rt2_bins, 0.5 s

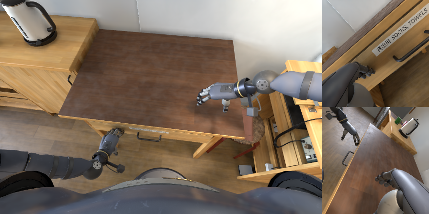R 424 -213 919, 0 0 -100, 34 94 0, 95, tips 15 -8 124, 21 102 125, 4 102 126, -12 102 122, -28 102 104. L 333 216 693, 27 -6 -96, -94 20 -28, 96, tips 15 12 123, 21 -104 125, 4 -106 126, -13 -107 122, -28 -104 102. Base. Head 0 62. Camera 113 0 1496, 47 0 -88, 0 -100 0

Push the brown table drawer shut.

0 128 128 128 128 128 128 1 128 128 128 128 128 128 128 128 128 128 128 128 128 128 128 136 128 128 128 128 128 0 128 128 128 128 128 128 128 128 127 128 128 128 128 128 128 128 128 128 128 128
